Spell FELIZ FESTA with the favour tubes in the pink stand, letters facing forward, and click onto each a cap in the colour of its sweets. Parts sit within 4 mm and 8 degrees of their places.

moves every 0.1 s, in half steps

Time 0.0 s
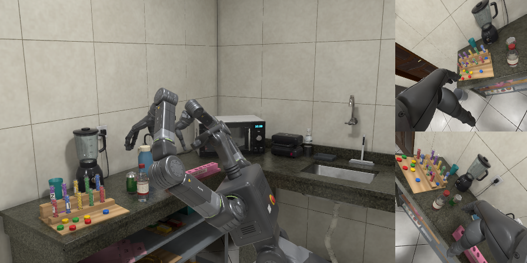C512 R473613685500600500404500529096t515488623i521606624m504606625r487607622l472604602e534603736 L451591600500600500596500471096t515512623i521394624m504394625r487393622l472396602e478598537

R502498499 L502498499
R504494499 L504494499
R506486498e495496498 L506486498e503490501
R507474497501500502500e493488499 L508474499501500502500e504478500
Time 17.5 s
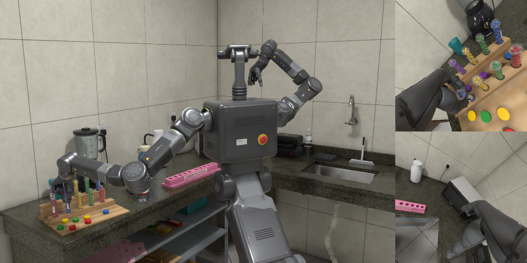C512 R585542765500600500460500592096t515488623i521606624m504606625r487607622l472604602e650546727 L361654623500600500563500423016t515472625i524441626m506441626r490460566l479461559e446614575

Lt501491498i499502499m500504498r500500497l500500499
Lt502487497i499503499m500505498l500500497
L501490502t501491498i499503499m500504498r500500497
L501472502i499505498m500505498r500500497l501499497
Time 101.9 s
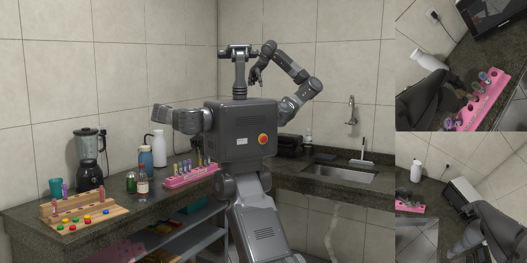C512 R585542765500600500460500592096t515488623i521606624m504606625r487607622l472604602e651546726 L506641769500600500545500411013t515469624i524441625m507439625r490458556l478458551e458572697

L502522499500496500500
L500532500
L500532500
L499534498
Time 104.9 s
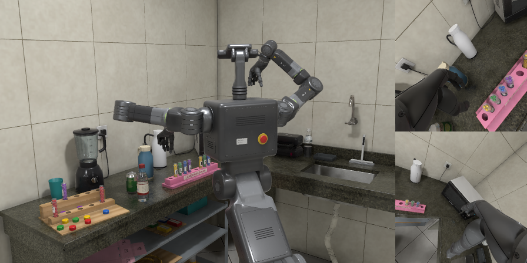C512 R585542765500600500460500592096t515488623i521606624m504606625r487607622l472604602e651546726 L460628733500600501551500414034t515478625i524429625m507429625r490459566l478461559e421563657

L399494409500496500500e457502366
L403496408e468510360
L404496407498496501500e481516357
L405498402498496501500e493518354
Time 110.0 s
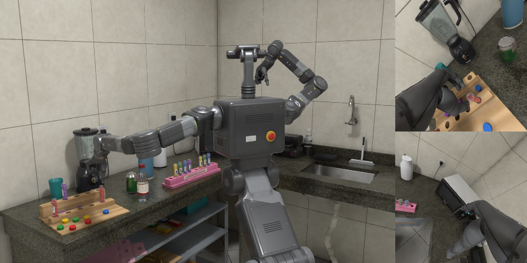C512 R597542780500600500460500592096t515488623i521606624m504606625r487607622l472604602e662546742 L391640652500600501560501420034t515478625i524429625m507429625r490459566l478461559e457582576

L501532502498500501500
L499546503
L498548501
L500546500
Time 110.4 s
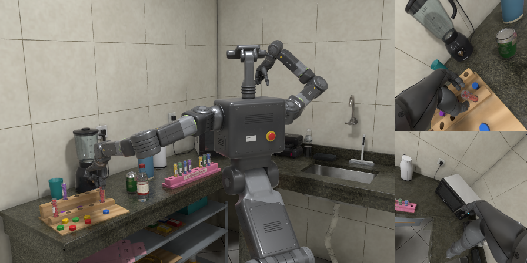C512 R597542780500600500460500592096t515488623i521606624m504606625r487607622l472604602e662546742 L390650652500600500560500420034t515478625i524429625m507429625r490459566l478461559e455582577

L501540502e496512506
L501522504e499508503
hold
hold
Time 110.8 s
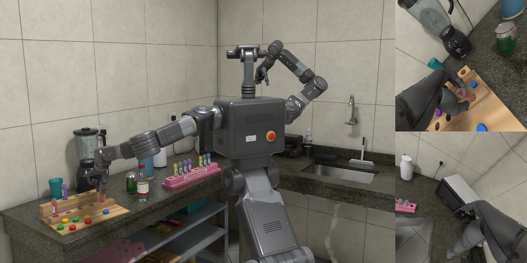C512 R597542780500600500460500592096t515488623i521606624m504606625r487607622l472604602e662546742 L390654652500600500560500420034t515478625i524429625m507429625r490459566l478461559e455583578

L501498502t500496500i500502500m500503500
Lt500494500i500505500m500505500
Lt500494500
Lt500495500i500505500m500505500
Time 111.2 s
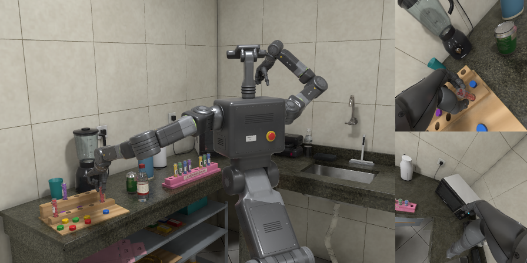C512 R597542780500600500460500592096t515488623i521606624m504606625r487607622l472604602e662546742 L391654652500600500560500420023t515472625i524433625m507434625r490459566l478461559e455583578

Lt500495500i500505500m500505500
Lt500495500i500505500m500505500
Lt500495500i500505500m500505500
Lt500500499i499500500m500505500
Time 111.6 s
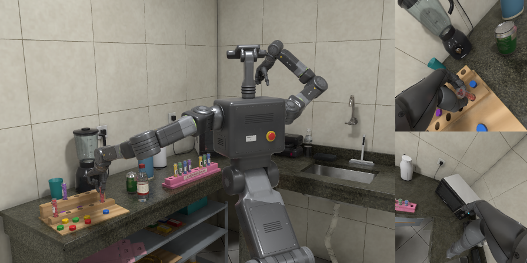C512 R597542780500600500460500592096t515488623i521606624m504606625r487607622l472604602e662546742 L391654652500600500560500420015t515469625i524438626m507439626r490459566l478461559e455583578

Lt500496499i499502500m499501500
Lt501491497i499504498m499502498r500500499l500500499
Lt501488497i500505498m499502498r500500497l501500497
Lm500503498
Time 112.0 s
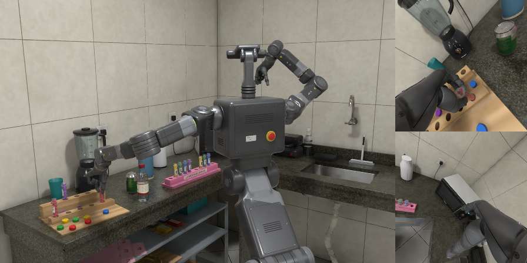C512 R597542780500600500460500592096t515488623i521606624m504606625r487607622l472604602e662546742 L391654652500600500560500420013t515467624i524437625m506440625r490459564l479461557e455583578

L499496503i499506499r500500497l501499497
L499480503r500500497l501499498
L501462504m500504499l500500498
L504442505498502501500i499507498r500500497l500500498
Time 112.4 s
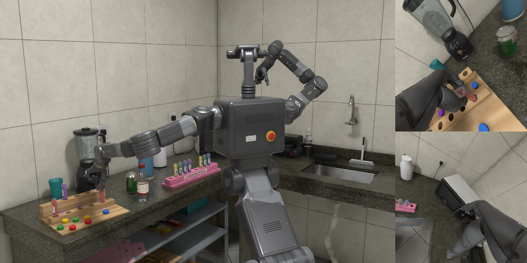C512 R597542780500600500460500592096t515488623i521606624m504606625r487607622l472604602e662546742 L391649652500600500560500420013t515467624i524437626m506440625r491459561l479460554e455583577

L506430510498508501500l500500498e506492493
L519424527500524500500t501490497r499500497l500499498e500500500
L533430545499544498500i498507498l500499498e488498509
L543444558499556498500t501488497m500504498r500499498e476498520
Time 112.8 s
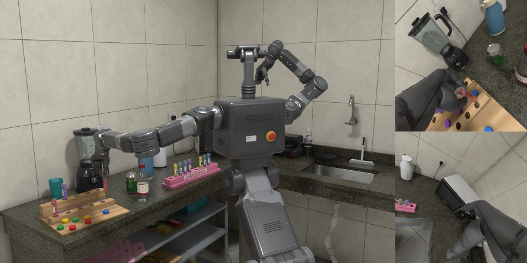C512 R597542780500600500460500592096t515488623i521606624m504606625r487607622l472604602e662546742 L395635658500600500542500409013t514467624i524438626m506440625r490460558l479459552e455582577

L547462563500560500500t502488496i498508497l500499499e470500527
L547474563500562500500m500505498e469502530
L549480562500562500500r499499499
L549484562499562498500
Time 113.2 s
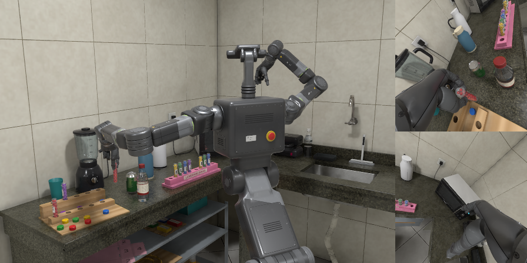C512 R597542780500600500460500592096t515488623i521606624m504606625r487607622l472604602e662546742 L403630668499600500506500400013t515467624i524438625m506440625r490458557l478458551e449581583

L550488560499562498500
L552490559500562500500
L554492558502562499500
L554494558499562498500
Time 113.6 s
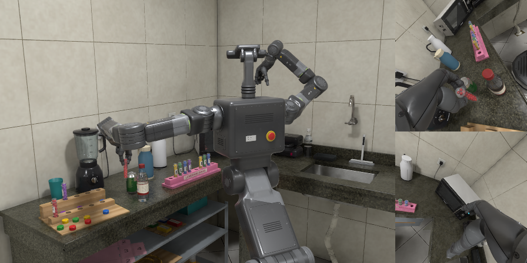C512 R597542780500600500460500592096t515488623i521606624m504606625r487607622l472604602e663546742 L414629680499600500464500407013t515467624i524438625m506440625r490458556l478458551e441578593

L554496558499562498500
L555498558500562500500
L557498557500562500500
L558498554500560500500
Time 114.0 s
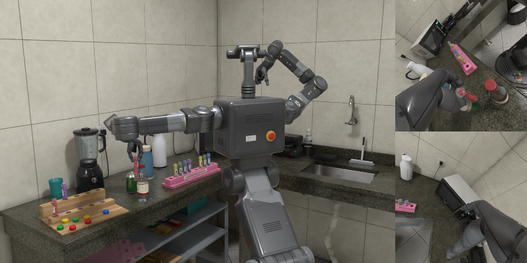C512 R597542780500600500460500592096t515488623i521606624m504606625r487607622l472604602e663546742 L426628693500600500424499435013t515467624i524438625m506440625r490458556l478458551e432572606

L560500553500560500500
L562502553499560498500
L562502553499562498500
L561502551502562499500e486474598
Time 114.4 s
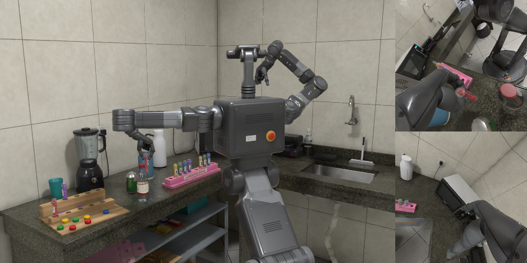C512 R597542781500600500460500592096t515488623i521606624m504606625r487607622l472604602e663546742 L437629702500600499406500467013t515467624i524438625m506441625r490458556l478458551e427568624

L563504550502562499500e491474596
L565506549500560500500e496478603
L567510549500560500500e502488607
L567514549500560500500e510490610
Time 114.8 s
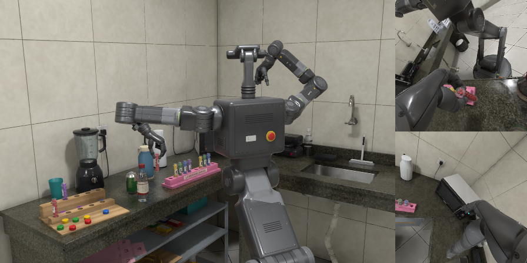C512 R597542781500600500460500592096t515488623i521606624m504606625r487607622l472604602e662546742 L451631713500600500401500515013t515467624i524438625m506441625r490458556l478458551e426563645

L566518547500560500500
L560526543500556500500
L554532537500550500500
L538536526502536499500
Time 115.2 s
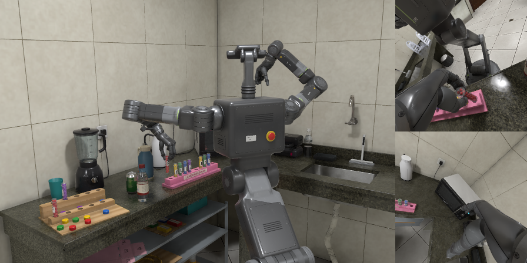C512 R597542781500600500460500592096t515488623i521606624m504606625r487607622l472604602e662546742 L462636721500600499412500547013t515467624i524438625m506441625r490458556l478458551e430564665

L523534514502520499500
L508522503500508500500
L502508499
hold
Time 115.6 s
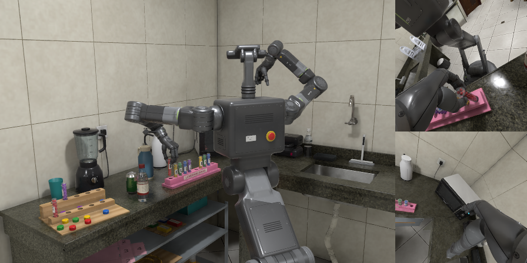C512 R597542781500600500460500592096t515488623i521606624m504606625r487607622l472604602e662546742 L465641723500600499417500555013t515467624i524438625m506441625r490458556l478458551e432566671

L501498497502500499500
hold
hold
L499502498500496500500
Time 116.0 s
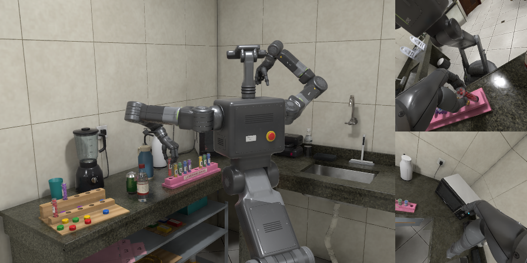C512 R597542781500600500460500592096t515488623i521606624m504606625r487607622l472604602e662546742 L465641723500600500417500555013t515467624i524438625m506441625r490458556l478458551e432566670

L497506499500490500500e499496498
L497510499500486500500
L499514498500486500500
L501524497500490500500
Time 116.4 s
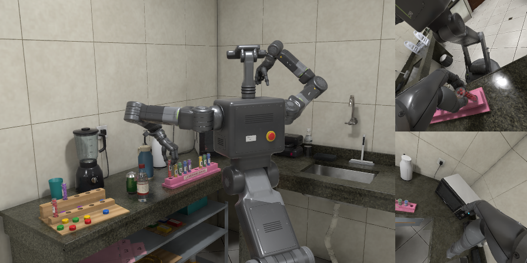C512 R597542781500600500460500592096t515488623i521606624m504606625r487607622l472604602e662546742 L465644723500600500412500548013t515467624i524438625m506441625r490458556l478458551e431567670

L501532497
L499534498
L499532498
L499520498
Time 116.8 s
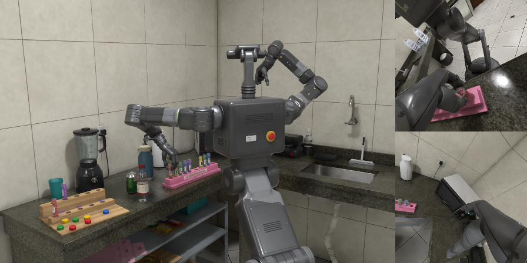C512 R597542781500600500460500592096t515488623i521606624m504606625r487607622l472604602e662546742 L465651723500600500412500547013t515467624i524438625m506441625r490458556l478458551e432570670

hold
hold
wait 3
L499498496
L498498494
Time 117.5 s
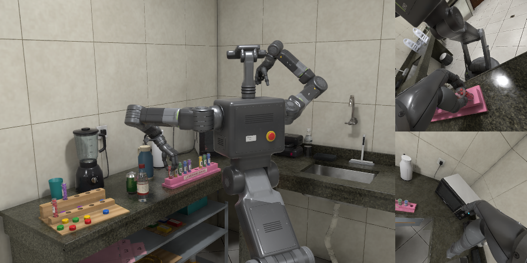C512 R597542781500600500460500592096t515488623i521606624m504606625r487607622l472604602e662546742 L465651723500600500412500547013t515467624i524438625m506441625r490458556l478458551e432571670

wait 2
Lt501493499i499505499m500503499
L499500496t500499500i500501500m500501500
Lt500501500i500499500m500499500
L499502498i500498500m500498500
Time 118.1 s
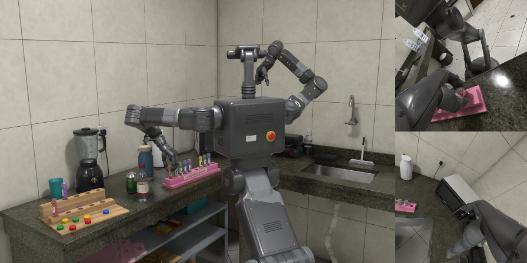C512 R597542781500600500460500592096t515488623i521606624m504606625r487607622l472604602e662546742 L465651723500600500412500547016t514469624i524437626m506440625r490458556l478458551e431571670

Lt500502500i500498500m500497500
L499496498t500502500i500497500m500497500
L501480497t501507500i500493500m500491500r500501502l500501501
L501462497t501507500m500491500r500501504l501503503e498480494
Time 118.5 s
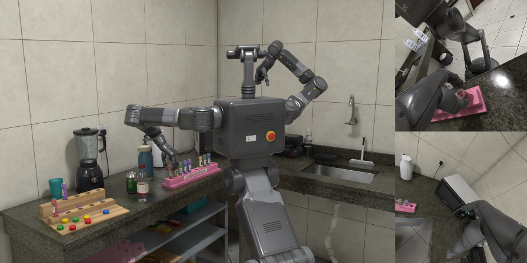C512 R597542781500600500460500592096t515488623i521606624m504606625r487607622l472604602e662546742 L465649722500600500412500547026t515473624i524431626m506433625r490459557l478459552e431571670

L499446496m500494500l501502505e496470484
L491438493501496502500t500503500r500501506l500501503e493468477
L466444479501488502500l500500502e486474454
L442460463500478500500r500500504l500500502e480488433
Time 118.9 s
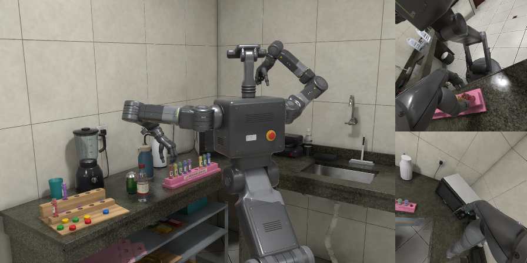C512 R597542781500600499460500592096t515488623i521606624m504606625r487607622l472604602e663546742 L461639720499600500409499542033t515477624i524429626m506429625r490460564l478461556e430565665

L420470452499472498500r500500502e478494418
L410480443499468498500r500500502l501500502e485500413
L407486440500466500500l501500502e487504413
L406490438500466500500e492508415
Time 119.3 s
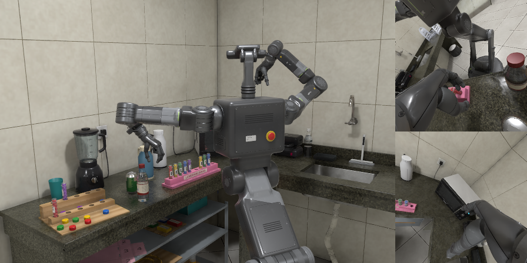C512 R597542781500600500460500592096t515488623i521606624m504606625r487607622l472604602e662546742 L443635709500600500402500521033t515477624i524429626m506429625r490460566l479461559e426565648

L409492440500466500500l500500501e498508421
L410494437498464501500l500500501e501508426
L411496434498464501500
L413498434501464502500
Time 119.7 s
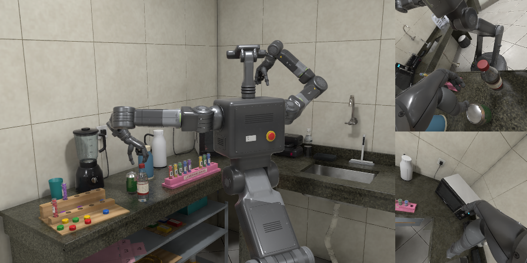C512 R597542781500600500460500592096t515488623i521606624m504606625r487607622l472604602e662546742 L424634696500600500400500496033t515477624i524429626m506429625r490460566l478461560e426567632

L417500432501466502500
L418500430498464501500
L419500427498464501500
L421500426500464500500
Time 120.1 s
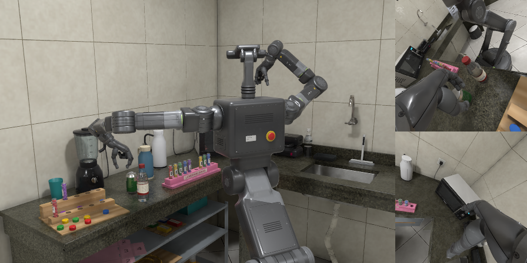C512 R597542781500600500460500592096t515488623i521606624m504606625r487607622l472604602e662546742 L408634682500600500404500471033t515477624i524429626m506429625r490460566l478461560e428569621

L422502424501464502500
L424506423498462501500
L429508425498464501500
L439512434500468500500
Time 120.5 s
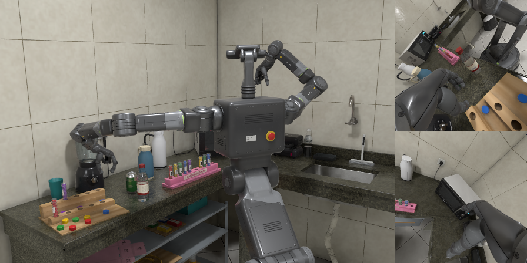C512 R597542780500600500460500592096t515488623i521606624m504606625r487607622l472604602e662546742 L392636666500600500415500448033t515477624i524429626m506429625r490460566l478461560e429571615

L455516451501476502500
L470518469499486503500
L486510486499494503500
hold
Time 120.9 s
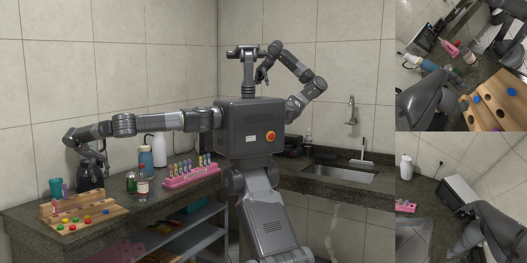C512 R596542780500600500460500592096t515488623i521606624m504606625r487607622l472604602e662546742 L387639660500600500420500440033t515477624i524429626m506429625r490460566l478461560e429572614

hold
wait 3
L503498503
L504498505
L504498505
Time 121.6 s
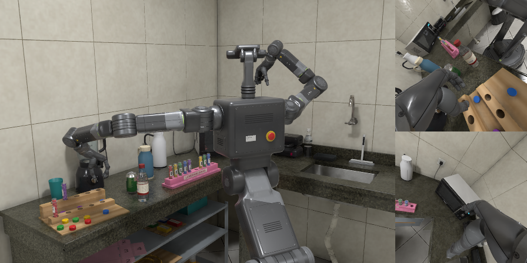C512 R596542780500600500460500592096t515488623i521606624m504606625r487607622l472604602e662546742 L387639661499600500420500440033t515477624i524429626m506429625r490460566l478461560e430572614

hold
hold
hold
B499502500
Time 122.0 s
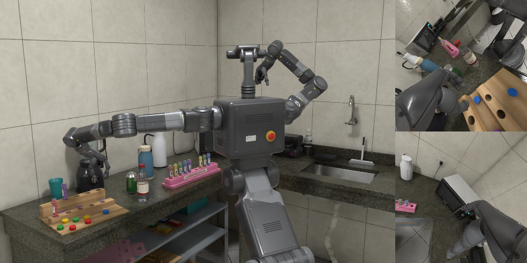C512 R597542780500600500460500592096t515488623i521606624m504606625r487607622l472604602e662546742 L387639661499600500420500440033t515477624i524429626m506429625r490460566l478461560e430572614

B495509500
B488521500
B482533500
B477541499
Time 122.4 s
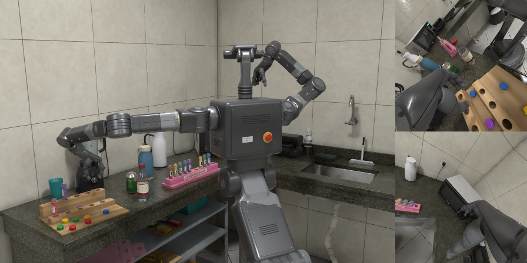C512 R590543772500600499460501592096t515488623i521606624m504606625r487607622l472604602e657546734 L380638652499600500420499440033t515477624i524429626m506429625r490460566l478461560e424572607

B473548499
B471552499
B470554500
B471552500
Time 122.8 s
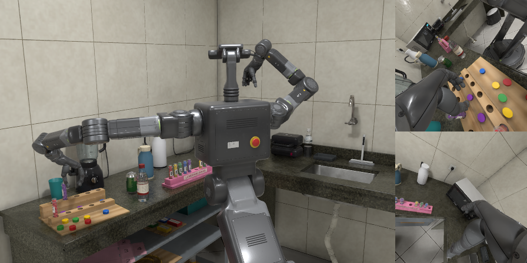C512 R575542752500600500460500592096t515488623i521606624m504606625r487607622l472604602e641546714 L366639633499600500420500440033t515477624i524429626m506429625r490460566l478461560e408572586

B472549500
B477541499
B482533499
B487523500
